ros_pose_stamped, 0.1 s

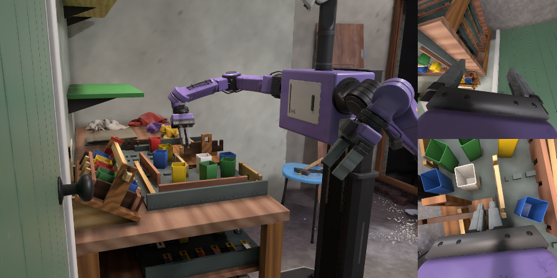R 503 -279 116, -1 51 -86, 100 -1 -1, 13. L 340 446 210, 52 -24 -82, 42 91 0, 94. Base. Camera 920 1124 470, -34 -91 -23, -94 35 1
right_pose: {position: {x: 0.5029, y: -0.2794, z: 0.1160}, orientation: {x: -0.686, y: -0.679, z: -0.181, w: 0.189}}
right_gripper: {position: 0.0126}
left_pose: {position: {x: 0.3398, y: 0.4455, z: 0.2100}, orientation: {x: 0.207, y: 0.932, z: -0.064, w: 0.291}}
left_gripper: {position: 0.0940}
base: {forward: 0.0000, left: 0.0000, turn_left: 0.000}

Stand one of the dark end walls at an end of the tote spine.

right_pose: {position: {x: 0.5028, y: -0.2794, z: 0.1150}, orientation: {x: -0.685, y: -0.680, z: -0.185, w: 0.187}}
right_gripper: {position: 0.0070}
left_pose: {position: {x: 0.3397, y: 0.4459, z: 0.2098}, orientation: {x: 0.207, y: 0.932, z: -0.064, w: 0.291}}
